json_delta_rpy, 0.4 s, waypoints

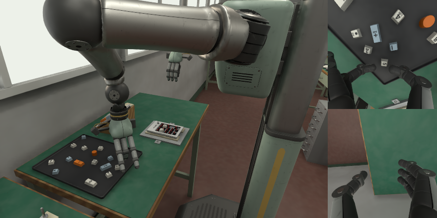R 414 -333 172, -1 0 -100, 1 100 0, 72, tips 0 -45 145, 23 44 147, 0 44 147, -23 44 147. L 399 269 26, -7 7 -100, 72 -69 -9, 25, tips 0 22 129, 23 -102 129, 0 -20 130, -23 -103 129. Base. Camera 51 759 479, 33 -85 -41, -93 -38 3

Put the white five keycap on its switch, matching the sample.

{"right": {"position": {"x": 0.1, "y": -0.9, "z": -0.5}, "rotation": {"roll": 0.5, "pitch": -0.1, "yaw": -0.1}, "thumb": {"thumb_x": 0.0, "thumb_y": -0.4, "thumb_z": 0.0}, "index": {"index_x": 0.0, "index_y": -0.2, "index_z": -0.5}, "middle": {"middle_x": 0.0, "middle_y": -0.5, "middle_z": -0.6}, "ring": {"ring_x": 0.0, "ring_y": 0.6, "ring_z": 0.7}}, "left": {"position": {"x": -0.4, "y": -0.5, "z": -15.0}, "rotation": {"roll": 0.1, "pitch": 0.0, "yaw": -0.3}, "grip": 0.12, "thumb": {"thumb_x": 0.0, "thumb_y": -5.0, "thumb_z": 0.0}, "index": {"index_x": 0.0, "index_y": 0.2, "index_z": 0.2}, "middle": {"middle_x": 0.0, "middle_y": 6.0, "middle_z": 0.0}, "ring": {"ring_x": 0.0, "ring_y": 0.6, "ring_z": 0.4}}, "base": {"forward": 0.1, "left": 0.0, "turn_left": 0.0}}
